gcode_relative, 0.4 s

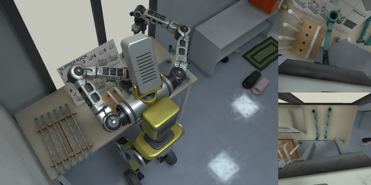R 499 -329 264, 0 0 -100, 20 -98 0, 64. L 281 -12 206, 36 4 -93, 16 -99 2, 12. Base. Camera -480 482 1573, 41 -34 -85, -64 -77 0

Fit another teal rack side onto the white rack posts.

T2 G91 G1 X-12.8 Y-72.7 Z-12.1 A1.5 B1.0 C-9.8 S0.0
